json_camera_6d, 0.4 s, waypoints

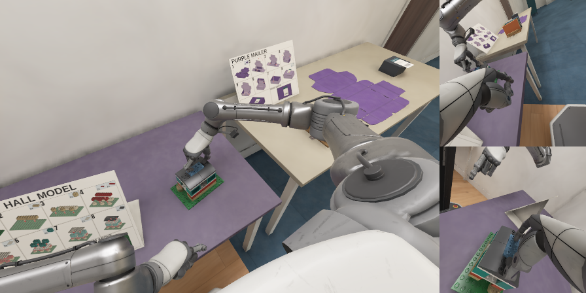R -83 76 797, -7 69 72, -74 45 -50, 26, tips 15 22 122, 17 80 123, 7 49 68, -11 46 60. L -91 336 571, 10 68 73, -46 68 -57, 0, tips 27 -85 102, 31 -119 131, 5 -43 71, -11 -40 63. Base. Camera 779, 0 -66 -75
{"right": {"position": [-0.083, 0.076, 0.797], "rotation": [0.668, 0.565, -0.483, -0.741, 0.445, -0.503], "gripper": 0.026, "thumb": [0.015, 0.022, 0.122], "index": [0.017, 0.080, 0.123], "middle": [0.007, 0.049, 0.068], "ring": [-0.011, 0.046, 0.060]}, "left": {"position": [-0.091, 0.336, 0.571], "rotation": [0.882, 0.280, -0.380, -0.462, 0.678, -0.572], "gripper": 0.000, "thumb": [0.027, -0.085, 0.102], "index": [0.031, -0.119, 0.131], "middle": [0.005, -0.043, 0.071], "ring": [-0.011, -0.040, 0.063]}, "base": [0.000, 0.000, 0.000]}

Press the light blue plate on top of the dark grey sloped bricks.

{"right": {"position": [-0.083, 0.056, 0.788], "rotation": [0.668, 0.562, -0.488, -0.744, 0.486, -0.459], "gripper": 0.026, "thumb": [0.015, 0.022, 0.122], "index": [0.017, 0.080, 0.123], "middle": [0.007, 0.046, 0.076], "ring": [-0.011, 0.043, 0.068]}, "left": {"position": [-0.091, 0.337, 0.570], "rotation": [0.882, 0.280, -0.380, -0.462, 0.678, -0.572], "gripper": 0.000, "thumb": [0.027, -0.086, 0.102], "index": [0.031, -0.119, 0.131], "middle": [0.005, -0.043, 0.069], "ring": [-0.011, -0.040, 0.063]}, "base": [0.000, 0.000, 0.000]}
